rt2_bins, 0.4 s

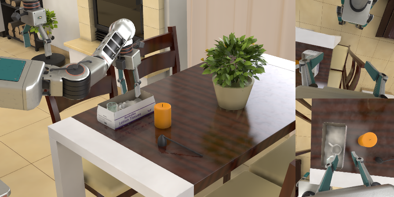R 693 -383 147, 15 6 -99, 30 -96 -1, 52. L 492 -54 286, 0 0 -100, 0 100 0, 144. Camera -460 -1736 967, 61 66 -43, 73 -69 -3

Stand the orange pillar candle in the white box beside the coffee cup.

0 161 77 126 131 117 128 163 128 128 128 128 128 128 0
